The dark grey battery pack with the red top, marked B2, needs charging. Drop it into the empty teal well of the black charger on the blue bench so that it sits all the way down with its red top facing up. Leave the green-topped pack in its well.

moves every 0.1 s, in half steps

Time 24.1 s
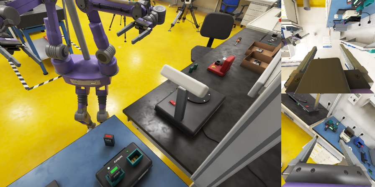C544 R386594380577542452470458415080e356558513 L483574407435519426576507435080e425558487

hold
L498506492496502493500
L496516480492508483497
L490530465487514468500
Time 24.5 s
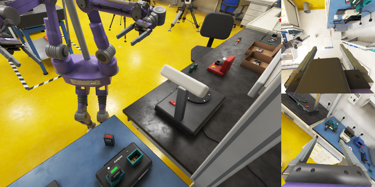C544 R386594381577542452470458415080e356558513 L482577404434522428574498432080e426558487

L487544450479520451496
L484554438475524440500
L485558432472528437500
L485560430471530433500
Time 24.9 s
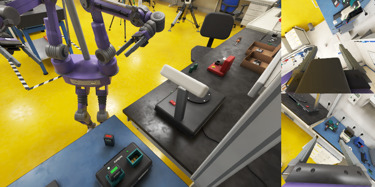C544 R386594381577542452470458415080e356558513 L479588390434537435550457425076e431557486

L486560429471530433497
L486560429471530433500
L486560429469530433500
L489560431469532433500
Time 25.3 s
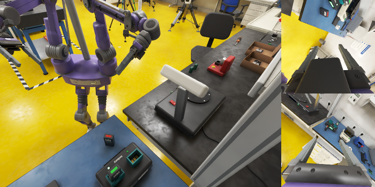C544 R386594380577542452470458415080e356558513 L476601375442554439504427432073e435557484

L489558431469532433497
L491556430469532433500
L491554430471532433500
L491554430471532435500
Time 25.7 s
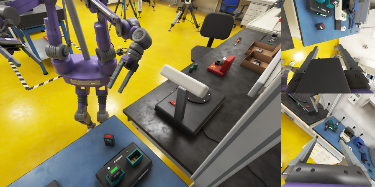C544 R386594380577542452470458415080e356558513 L474613360457566438452425454070e438557482

L490554428471532435497
L491552430471532433500
L491550430473534432500
L491550432473532434500
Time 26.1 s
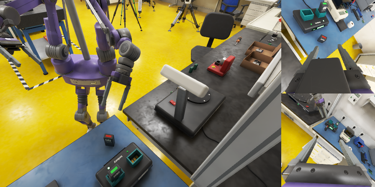C544 R386594381577542452470458415080e356558513 L471624345474569433413453485067e441558478

L492550436474530436500
L494546444475528442500
L494540456481524451500
L497532468486518462500
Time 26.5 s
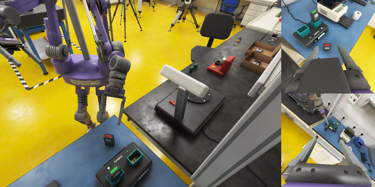C544 R386594380577542452470458415080e356558513 L470634334487565425401490508067e442559473

L499524478490512474500
L499514488495506485500
L499504496496502493500
hold
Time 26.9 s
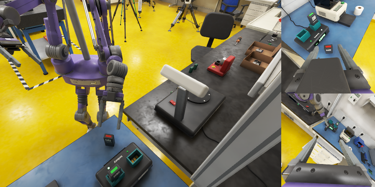C544 R386594380577542452470458415080e356558513 L470636332490563423401501513067e443560471

hold
L500504498500500502493
L500518492
L500534484
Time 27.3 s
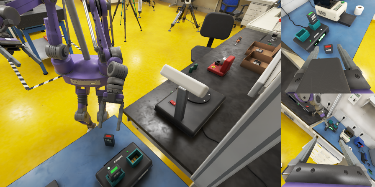C544 R386594381577542452470458415080e356558513 L470639330490563423401500513060e443560469

L499546476
L496550474502502502492
L497544476
L498534482500500500500
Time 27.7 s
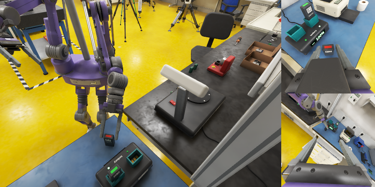C544 R386594380577542452470458415080e356558513 L469648325489563423401499514052e446564461

L498518492
hold
hold
L500500500500500500460
L500500500500500500460
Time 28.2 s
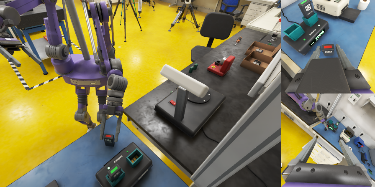C544 R386594380577542452470458415080e356558513 L469650325489563423401499513052e446564460

L500500500500500500460
L500500500500500500460
L500500500500500500490
L500500500500500500490
L500500500500500500490
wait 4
L502480498
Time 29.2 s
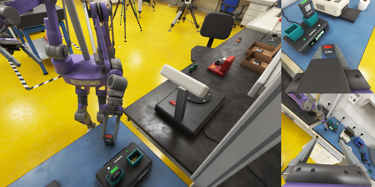C544 R386594380577542452470458415080e356558513 L469650325489563423401499513039e446564460

L505460495500498500500
L517440486500490500500
L530430477500482500500
L537436471500468500500
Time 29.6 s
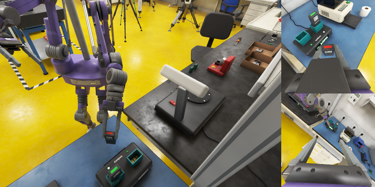C544 R386594381577542452470458415080e356558513 L473639322494564423400499507039e445563462

L542448468500458500500
L544456468500452500500
L545462470498450498500
L545468470498450498500
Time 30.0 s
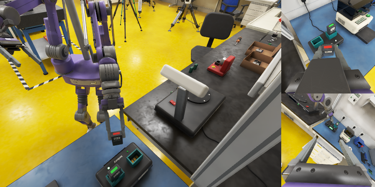C544 R386594380577542452470458415080e356558513 L482629315520564426403500474039e444564460

L546470467498452500500
L548474467500452500500
L548478469500454498500
L548484469498460498500
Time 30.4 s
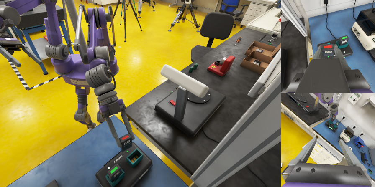C544 R386594380577542452470458415080e356558513 L492623308544564437418500443039e445569450

L543492470498468498500
L532506477500480500500
L519514486500492500500
L511510494
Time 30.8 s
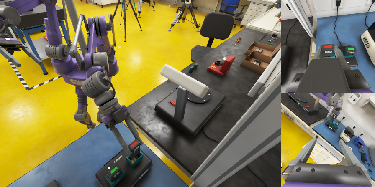C544 R386594380577542452470458415080e356558513 L499624303554563444428500431039e447576441

hold
hold
hold
L498510500
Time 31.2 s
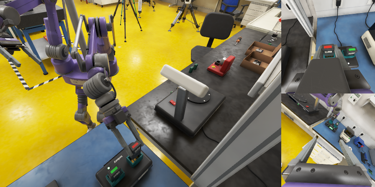C544 R386594380577542452470458415080e356558513 L499625303554563444428500431039e447576440

L498520500498498500500
L500526500
L500528500
L500528500
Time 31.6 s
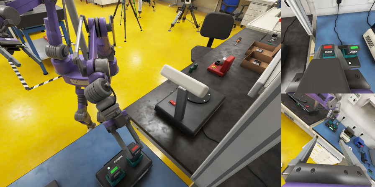C544 R386594380577542452470458415080e356558513 L499630303554563444428499430039e447577440

L500526500
L500524500
L500520500
hold
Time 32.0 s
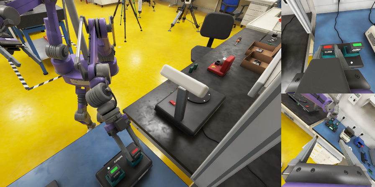C544 R386594380577542452470458415080e356558513 L499635303554563444428499430039e447577439

L498502500
hold
hold
L500502500500500500515
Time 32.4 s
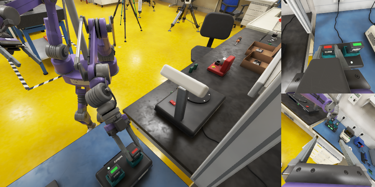C544 R386594380577542452470458415080e356558513 L499635303554563444428499430039e447577439

hold
hold
hold
L500496500500500500510
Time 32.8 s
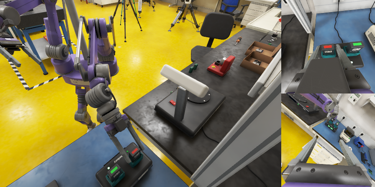C544 R386594380577542452470458415080e356558513 L499635303554563444428499430061e447577439

L493482508
L485466516500500500508
L477444524
L472428529500500500508
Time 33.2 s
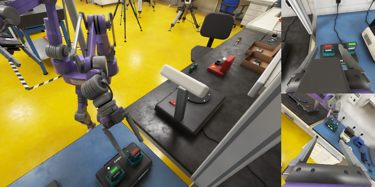C544 R386594380577542452470458415080e356558513 L495626307554563444428499430079e445574443

L472424531
L473428528
L478440521
L485456516
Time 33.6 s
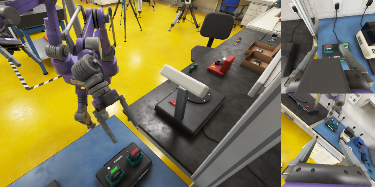C544 R386594381577542452470458415080e356558512 L490612312554563444428499430080e443569450

L493478508
L498492502
hold
hold
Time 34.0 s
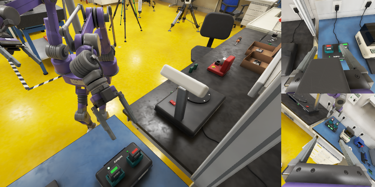C544 R386594380577542452470458415080e356558513 L490610313554563444428499430080e443568451

hold
hold
hold
hold
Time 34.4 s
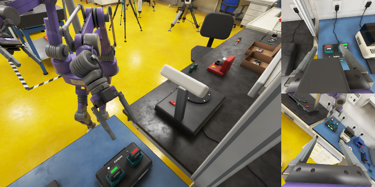C544 R386594380577542452470458415080e356558513 L490610313554563444428499430080e443568451

hold
hold
hold
hold
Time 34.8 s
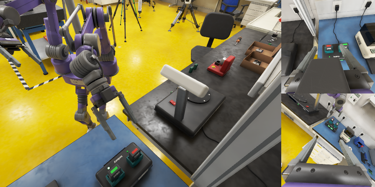C544 R386594380577542452470458415080e356558513 L490610313554563444428499430080e443568451

hold
hold
hold
hold
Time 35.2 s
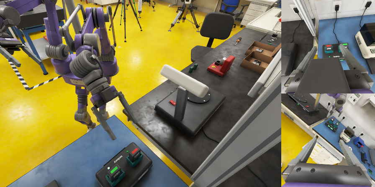C544 R386594380577542452470458415080e356558513 L490610313554563444428499430080e443568451

done
